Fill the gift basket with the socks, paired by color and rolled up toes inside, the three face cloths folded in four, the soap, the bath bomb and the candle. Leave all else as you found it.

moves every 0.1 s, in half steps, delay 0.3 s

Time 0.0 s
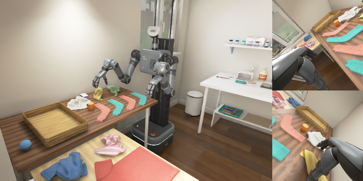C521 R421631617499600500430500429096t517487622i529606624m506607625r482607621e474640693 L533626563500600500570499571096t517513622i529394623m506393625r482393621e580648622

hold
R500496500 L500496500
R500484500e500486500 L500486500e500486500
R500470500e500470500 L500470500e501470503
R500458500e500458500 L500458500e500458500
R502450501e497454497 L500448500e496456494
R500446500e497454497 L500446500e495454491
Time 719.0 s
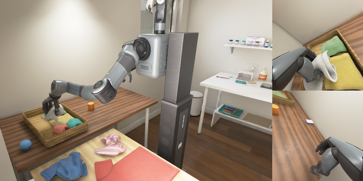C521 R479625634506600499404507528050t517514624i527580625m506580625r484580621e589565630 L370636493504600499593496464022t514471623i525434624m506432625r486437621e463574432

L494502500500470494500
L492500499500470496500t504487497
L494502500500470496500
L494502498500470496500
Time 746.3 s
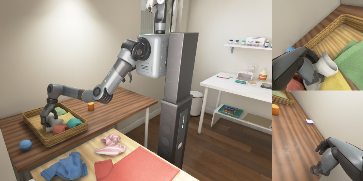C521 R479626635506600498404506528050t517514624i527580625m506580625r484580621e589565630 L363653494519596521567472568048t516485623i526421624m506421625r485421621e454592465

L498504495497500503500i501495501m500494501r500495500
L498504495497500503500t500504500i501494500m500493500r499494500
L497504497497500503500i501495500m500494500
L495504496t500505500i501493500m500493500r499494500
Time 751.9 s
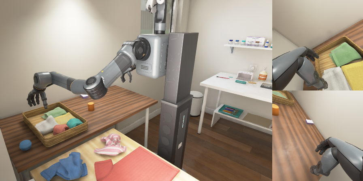C521 R479625634506600498404507528050t517514624i527580625m506580625r484580621e589565630 L351623491501600500583499444081t517502624i528405625m506404624r483404621e451571439

L500500500500504500500
hold
hold
hold
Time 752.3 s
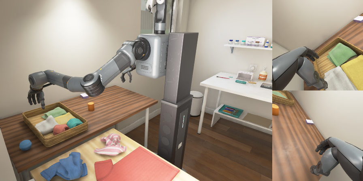C521 R479625634506600499404507528050t517514624i527580625m506580625r484580621e589565630 L350622492500600501574500433080t517502624i528405625m506404624r483405621e449569440

hold
R500498500e501504503 L500498500e501506498
Re501506503 Le499510497
Re500510504 Le500512496
Re500510504 Le498512495
Re502514505 Le498516495
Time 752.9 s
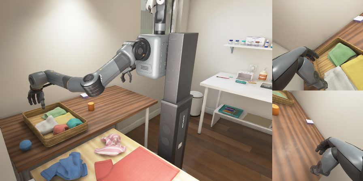C521 R479625634506600498404507528050t517514624i527580625m506580625r484580621e589565631 L350622492500600501574500433080t517502624i528405625m506404624r483405621e449569439

Re502514507 Le498518495
Re502516507 Le498520493
Re502518507 Le497522492
R500498500e502520507 L502498501e496524494
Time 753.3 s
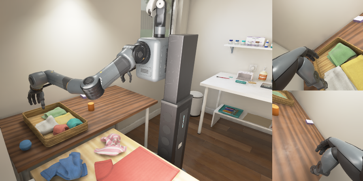C521 R479625634506600498404507528050t517514624i527580625m506580625r484580621e590568631 L350622492500600501574500433080t517502624i528405625m506404624r483405621e449572438

Re502520507 Le496526494
Re502520507 Le496526494
Re500522506 Le495526496
Re500520506 Le495524496
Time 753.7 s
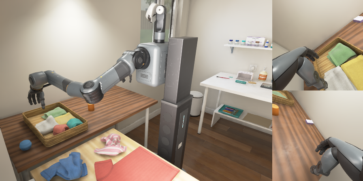C521 R479625634506600499404506528050t517514624i527580625m506580625r484580621e590573633 L350622492500600501574500433080t517502624i528405625m506404624r483405621e448578437

Re500520506 Le495524496
Re500522506 Le495526496
Re500524506 Le494528498
Re498522506 Le494528498
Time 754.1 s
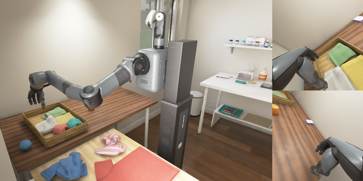C521 R479625634506600499404506528050t517514624i527580625m506580625r484580621e590576634 L350622492500600501574500433080t517502624i528405625m506404624r483405621e447583436

Re498522506 Le494526498
Re498524506 L501500498e494526498
R500500500e498526506 Le494526500
Re499524504 Le494524500
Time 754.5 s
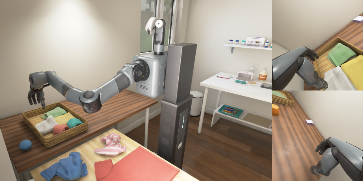C521 R479625634506600499404506528050t517514624i527580625m506580625r484580621e590581636 L350622492500600501574500433080t517502624i528405625m506404624r483405621e446588435

Re497518503 Le494520500
Re497514503 Le496516500
Re497514501 L502502501e496514500
R500500500 Le497512501
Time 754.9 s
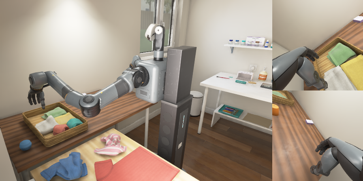C521 R479625634506600499404506528050t517514624i527580625m506580625r484580621e590586637 L350622492500600501574500433080t517502624i528405625m506404624r483405621e445594435

R500502500
Re499504502 Le497504501
hold
hold
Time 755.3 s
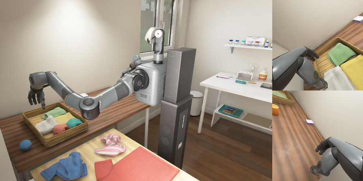C521 R479625634506600499404506528050t517514624i527580625m506580625r484580621e589589637 L351622492500600501574500433080t517502624i528405625m506404624r483405621e444597435

hold
hold
L515500534499514504500t500499500m500501500
L527500569496528505500
L533500586495532507500
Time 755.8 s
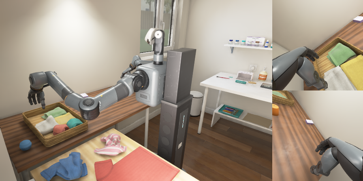C521 R479625634506600499404506528050t517514624i527580625m506580625r484580621e589590637 L350622492500600501574500433080t517502624i528405625m506404624r483405621e444598435

L533498584495530507500t500499500r500501500
L534500582496532505500
L532500582496532505500
L534500582498532506500i500501500m500501500
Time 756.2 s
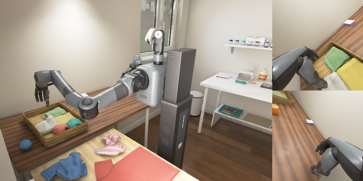C521 R479625634506600499404506528050t517514624i527580625m506580625r484580621e589590637 L355622503497600499563501422079t517501624i528405625m506405624r483405621e442598437

L532500582498530506500
L529502578497532507500
L526506575499532508500r500501500
L524510574501532509500
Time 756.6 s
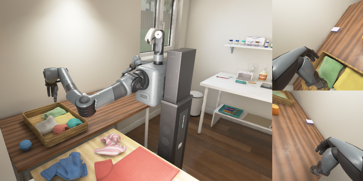C521 R479625634506600499404506528050t517514624i527580625m506580625r484580621e589590637 L362622521492600497542500409078t517500624i528406625m506405624r483405621e437598443

L523510573501532509500
L523510573501532509500
L523510573501532509500t500499500
L523508573501532509500i500501500m500501500
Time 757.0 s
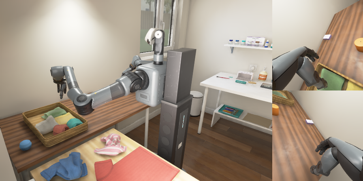C521 R479625634506600499404506528050t517514624i527580625m506580625r484580621e589590637 L368623540485599498516501401077t517500624i528406625m506406624r483406621e431601453

L523508572500532506500
L525510572499532508500t499500500
L523510573501532509500r500501500
L518512569503530508500
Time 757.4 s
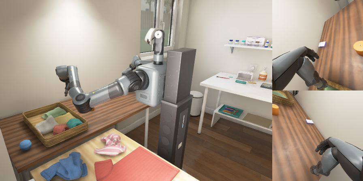C521 R479625634506600499404506528050t517514624i527580625m506580625r484580621e589590637 L373625557479598503492501400076t517499624i528407625m506406624r483406621e427603464

L514516563503528508500
L513518561505526509500
L513518561506526507500
L511518560506528507500i500501500m500501500
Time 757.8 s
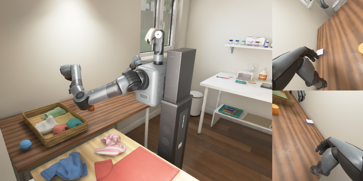C521 R479625634506600499404506528050t517514624i527580625m506580625r484580621e589590637 L377628570475596508471500404076t517499624i528407625m506407624r483407621e425604473

L510518562505528509500
L510518562503526508500
L513518561503526508500r500501500
L513518561505528509500t500499500
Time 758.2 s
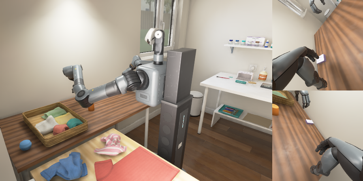C521 R479625634506600499404506528050t517514624i527580625m506580625r484580621e589590637 L379631584472595516452501412076t516499624i528407625m506407624r483407621e424606484

L511520558506526507500t501500500
L506520550505520504500t500496500i500502500m500502500
L504522538503514503500t500499500i500501500m500501500r500501500
L503522531503510503500t500496500i500502500m500502500
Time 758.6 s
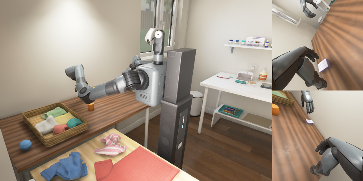C521 R479625634506600499404506528050t517514624i527580625m506580625r484580621e589590637 L382636598471592525435500424075t516499624i528408625m506408624r483408621e425605497

L503522531503510503500t500501500i500501500m500500501
L503522531501510503500t500501500
L502520529501510503500t500501500
L502512518i500499500
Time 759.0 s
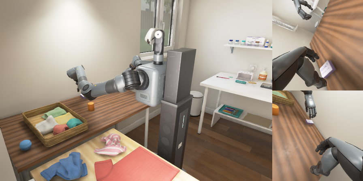C521 R479625634506600499404506528050t517514624i527580625m506580625r484580621e589590637 L383641608472591532426500433071t517496624i528409625m506409624r483408621e427604509

L502504507502502501500m500500499
hold
hold
L497510503r500501500
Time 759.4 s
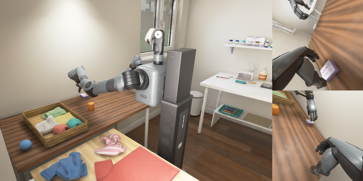C521 R479626635506600498404506528050t517514624i527580625m506580625r484580621e589590637 L383644613473590534422500438072t517497624i528410625m506409625r483408621e429602514

L496520505
L497524507t500495500i500502500m500502500
L495524507t500499500i500501500m500501500r500501500
L494522509t500496500i500502500m500502500
